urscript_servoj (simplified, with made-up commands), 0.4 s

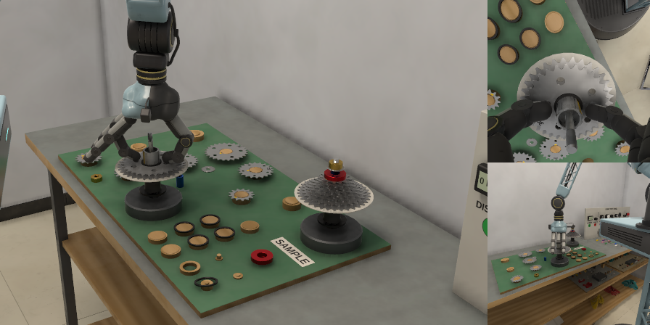R joints -21 39 25 124 -32 24 -91, 431 364 126, -5 2 -100, -96 29 5, 45, tips 0 -35 157, 30 123 158, 0 33 161, -30 122 159. Torso joints 602. Camera 300 -976 740, 22 88 -42, 97 -24 1
servoj([-0.3738, 0.6782, 0.4443, 2.1672, -0.5652, 0.4275, -1.5898])
rq_move(180)
set_thumb([0.000, -0.035, 0.157])
set_index([0.030, 0.123, 0.158])
set_middle([0.000, 0.033, 0.161])
set_ring([-0.030, 0.122, 0.159])
set_torso([0.602])

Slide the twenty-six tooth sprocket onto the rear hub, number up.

servoj([-0.3374, 0.6344, 0.4900, 2.1600, -0.5208, 0.4827, -1.6244])
set_thumb([0.000, -0.036, 0.158])
set_index([0.030, 0.124, 0.157])
set_middle([0.000, 0.033, 0.160])
set_ring([-0.030, 0.124, 0.157])
